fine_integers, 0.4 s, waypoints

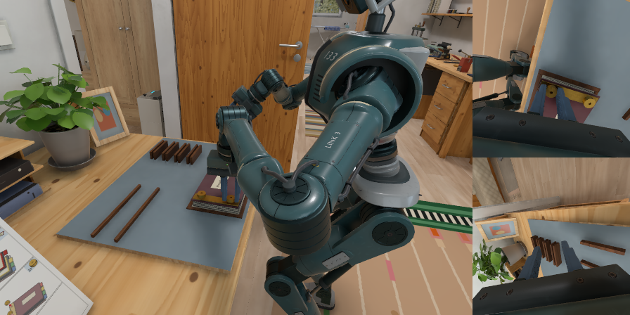R 426 -110 898, 70 9 -71, -70 -10 -70, 40. L 315 248 831, 0 0 -100, 99 13 0, 21. Base. Camera 172 791 1255, 21 -85 -48, -97 -25 3
42600,-10954,89756,-18634,16256,-6775,4011,31526,24769,83081,20764,23574,-64,2071,0,0,0

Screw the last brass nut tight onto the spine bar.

42613,-10895,89730,-18654,16116,-6823,4011,31509,24778,83032,28605,12822,-29,48,2,-2,0
